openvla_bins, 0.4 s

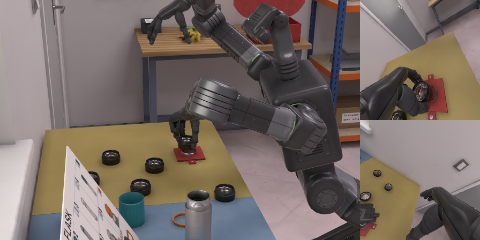R -32 -253 1796, 0 92 38, -100 1 0, 96, tips 15 -12 123, 21 106 124, 4 106 125, -13 107 122, -28 104 102. L 22 66 1791, 0 92 38, 58 31 -76, 52, tips 15 -12 124, 24 -78 126, 6 -79 126, -10 -43 56, -22 -41 51. Base. Camera 794, 0 -93 -38

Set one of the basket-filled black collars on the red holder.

128 128 128 128 128 128 255 128 128 128 128 128 128 128 128 128 128 128 128 128 128 128 133 135 132 128 130 128 98 128 126 128 128 128 128 128 129 128 128 128 128 128 128 128 128 128 128
